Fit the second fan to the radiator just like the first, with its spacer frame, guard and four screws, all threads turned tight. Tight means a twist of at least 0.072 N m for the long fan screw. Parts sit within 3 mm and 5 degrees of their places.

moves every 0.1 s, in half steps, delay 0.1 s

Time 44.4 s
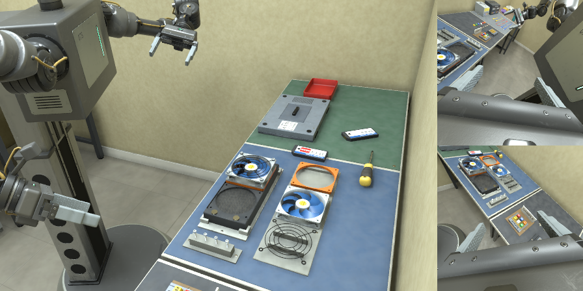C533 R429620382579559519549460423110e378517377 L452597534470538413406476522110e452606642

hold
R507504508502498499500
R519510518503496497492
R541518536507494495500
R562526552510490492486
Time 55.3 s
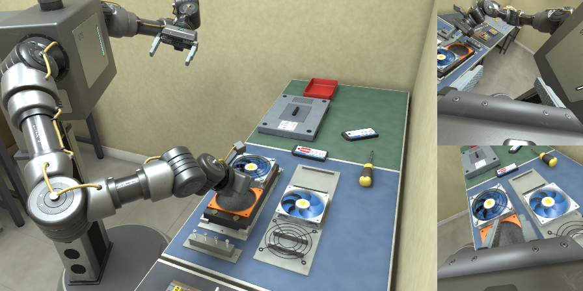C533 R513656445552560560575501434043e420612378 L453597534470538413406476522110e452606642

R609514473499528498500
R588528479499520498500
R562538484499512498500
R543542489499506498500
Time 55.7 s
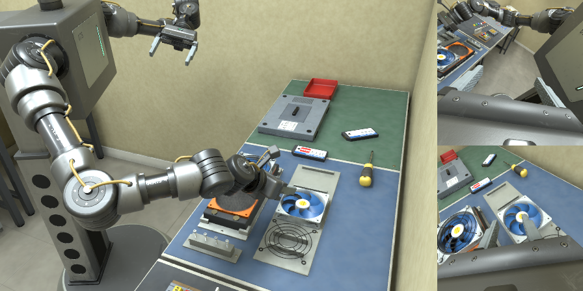C533 R534658440563559550562501421049e431615387 L452597534470538413406476522110e452606642

R529540492
R519530495
R508514497500502500500
hold
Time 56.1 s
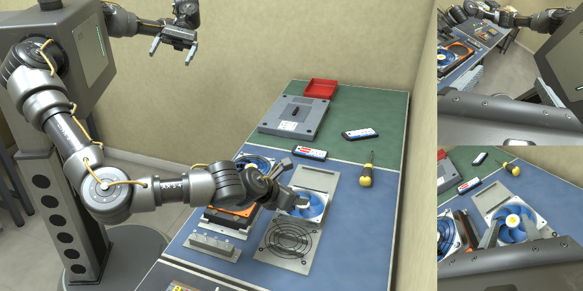C533 R541666438565559548560500420049e436617392 L452597534470538413406476522110e452606642

hold
R500500500
hold
hold
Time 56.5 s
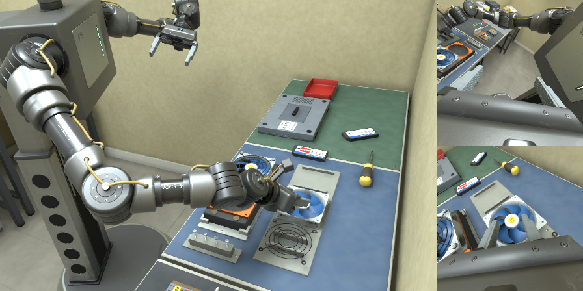C533 R541666438565559548559500419049e436618392 L452597534470538413406476522110e452606642

R500498500
hold
hold
hold
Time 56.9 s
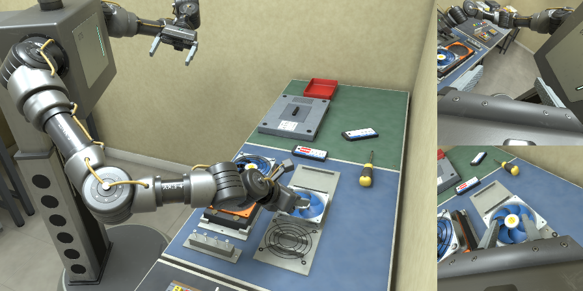C533 R542666438565559548559500419049e436618392 L452597534470538413406476522110e452606642

R506510506
R514518510
R518526515
R520526514
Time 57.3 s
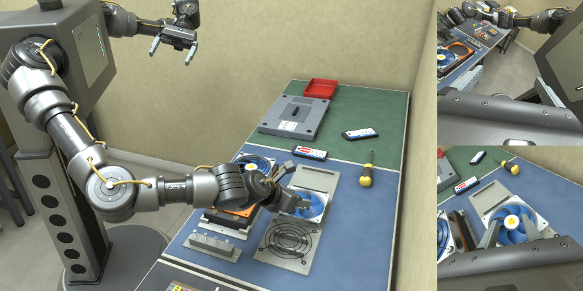C533 R543668439565559548559500419049e437618394 L452597534470538413406476522110e452606642

R515524512
R510516509
R503510503
hold
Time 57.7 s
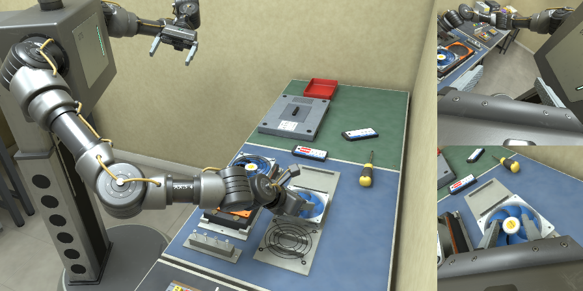C533 R546673442565559548559500419049e440620398 L452597534470538413406476522110e452606642

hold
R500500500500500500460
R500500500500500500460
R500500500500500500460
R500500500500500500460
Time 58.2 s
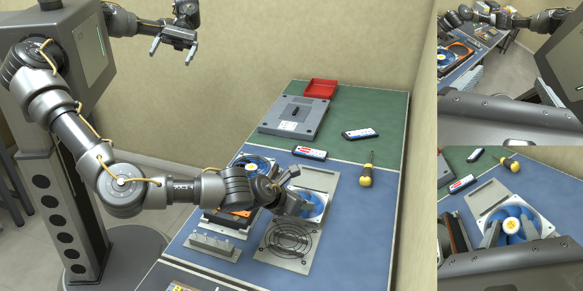C533 R546673442565559548559500419039e440620399 L452597534470538413406476522110e452606642

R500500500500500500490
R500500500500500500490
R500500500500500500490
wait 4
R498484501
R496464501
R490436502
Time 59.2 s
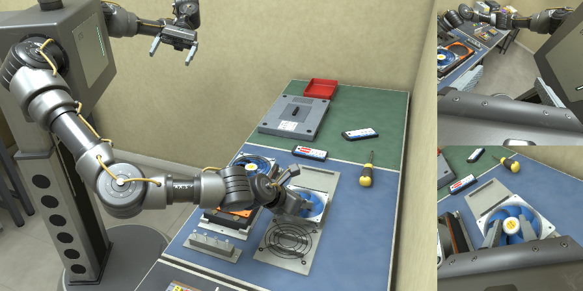C533 R546671442565559548559500419038e440620398 L452597534470538413406476522110e452606642

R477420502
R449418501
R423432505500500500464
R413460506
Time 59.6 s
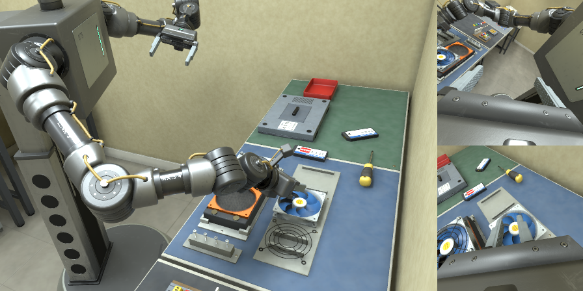C533 R539656442566559547559500419028e436615391 L452597534470538412406476522110e452606642

R442484504
hold
hold
hold
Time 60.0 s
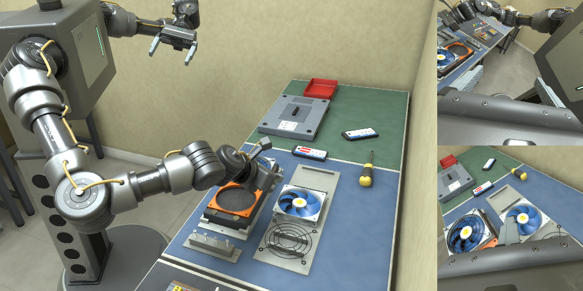C533 R530653443566559547559500419000e428614384 L452597534470538413406476522110e452606642

R506502498500500500514
R511504496500498500533
R519508495
R523514494500498500540
